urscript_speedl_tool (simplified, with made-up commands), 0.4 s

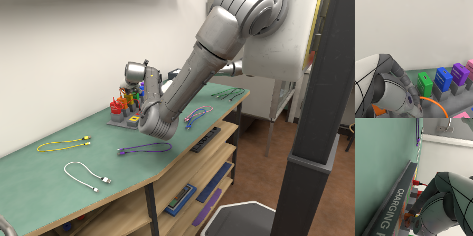R -160 496 1119, -86 47 19, -27 -11 -96, 0, tips 17 41 133, 18 58 135, 7 49 68, -11 47 60. L -227 437 1094, 27 82 51, 89 0 -46, 0, tips 19 -46 123, 20 -57 124, 7 -48 68, -11 -47 60. Base. Camera 1373, -2 48 88, 100 4 0

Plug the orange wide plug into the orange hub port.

right: speedl(in_tool([0.006, -0.003, 0.004, -0.01, 0.01, 0.01]), a=5)
right: rq_move(254)
right: set_thumb([0.005, 0.000, 0.000])
right: set_index([0.000, 0.003, 0.003])
right: set_middle([0.000, 0.000, 0.000])
right: set_ring([0.000, 0.000, 0.000])
left: speedl(in_tool([-0.001, 0.000, 0.003, 0.00, 0.00, 0.00]), a=5)
left: rq_move(255)
left: set_thumb([0.000, 0.000, 0.000])
left: set_index([0.000, 0.000, 0.000])
left: set_middle([0.000, 0.000, 0.000])
left: set_ring([0.000, 0.000, 0.000])
set_base([0.000, 0.000, 0.000])
